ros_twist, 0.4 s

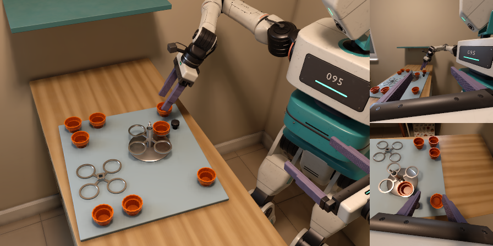R 370 -448 98, 39 -26 -88, -56 -83 -1, 70. L 402 105 283, -25 -97 -7, -96 24 14, 128. Camera 1064 322 901, -54 -52 -66, -72 69 5

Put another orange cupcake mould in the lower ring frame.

right_twist: {linear: {x: -0.042, y: -0.038, z: -0.057}, angular: {x: 0.00, y: 0.00, z: -0.11}}
right_gripper: {position: 0.070}
left_twist: {linear: {x: 0.000, y: 0.000, z: 0.000}, angular: {x: 0.00, y: 0.00, z: 0.00}}
left_gripper: {position: 0.128}
